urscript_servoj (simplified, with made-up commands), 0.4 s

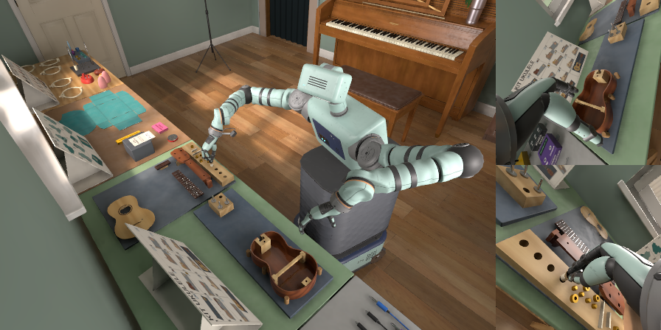R joints 66 76 -35 112 88 -82 61, 603 -260 78, 0 0 -100, 97 24 0, 0, tips 12 33 105, 20 42 105, 6 44 105. L joints 64 131 -38 124 135 -51 16, 471 360 200, 0 0 -100, -94 34 0, 81, tips 13 10 103, 18 -89 104, 3 -90 105. Torso joints 89. Base. Camera 885 831 1003, -29 -69 -66, -90 44 -7
right: servoj([1.1562, 1.3240, -0.6102, 1.9470, 1.5435, -1.4355, 1.0577])
right: rq_move(255)
right: set_thumb([0.012, 0.033, 0.105])
right: set_index([0.020, 0.042, 0.105])
right: set_middle([0.006, 0.044, 0.105])
left: servoj([1.1106, 2.2883, -0.6706, 2.1588, 2.3595, -0.8892, 0.2734])
left: rq_move(0)
left: set_thumb([0.013, 0.010, 0.103])
left: set_index([0.018, -0.089, 0.104])
left: set_middle([0.003, -0.090, 0.105])
set_torso([0.089])
set_base([0.000, 0.000, 0.0000])

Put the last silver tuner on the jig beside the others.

right: servoj([1.3570, 1.1816, -0.7037, 1.9117, 1.5705, -1.6096, 1.2224])
right: set_thumb([0.013, 0.036, 0.104])
right: set_index([0.020, 0.040, 0.105])
right: set_middle([0.005, 0.043, 0.104])
left: servoj([1.1100, 2.2873, -0.6704, 2.1579, 2.3594, -0.8895, 0.2734])
set_base([0.000, 0.000, -0.0002])
